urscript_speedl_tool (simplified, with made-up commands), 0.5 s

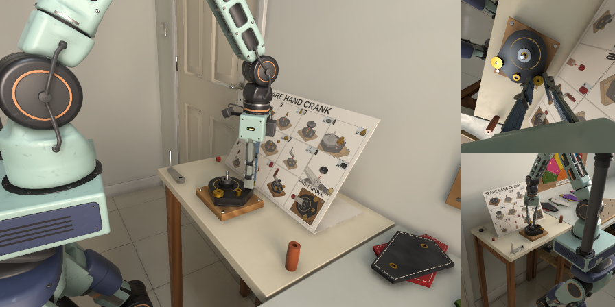R 71 344 650, 1 100 0, 29 0 96, 24. Base. Camera 416, 2 39 92, 100 -5 0

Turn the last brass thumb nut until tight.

speedl(in_tool([0.000, -0.002, 0.000, 0.01, 0.00, 2.23]), a=5)
rq_move(229)
set_base([0.000, 0.000, 0.000])
